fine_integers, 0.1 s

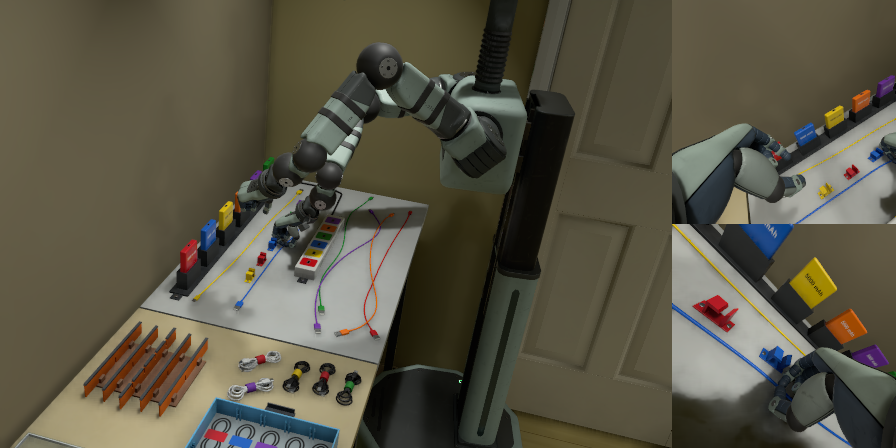R 509 19 -3, 0 0 -100, 93 -37 0, 0, tips 15 34 91, 16 44 91, 5 36 58, -8 34 52. L 540 253 222, -7 -45 -89, -99 12 1, 13, tips 12 -21 104, 13 -58 105, 5 -36 63, -9 -34 56. Base. Camera 252 1654 945, 7 -88 -46, -99 -12 10
50863,1890,-276,-25993,-17561,8,0,1464,3373,9052,1578,4447,9123,535,3629,5769,-829,3371,5188,54022,25276,22209,18223,-20569,4282,1327,1228,-2103,10435,1259,-5751,10495,523,-3630,6255,-864,-3407,5586,0,0,0

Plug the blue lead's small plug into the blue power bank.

50738,1962,-358,-25954,-17559,90,0,1546,4011,8703,1673,3818,8778,533,3627,5554,-829,3371,4988,54057,25281,22199,18218,-20564,4282,1306,1209,-2129,10456,1201,-5774,10500,517,-3627,6262,-864,-3407,5596,-9,0,1
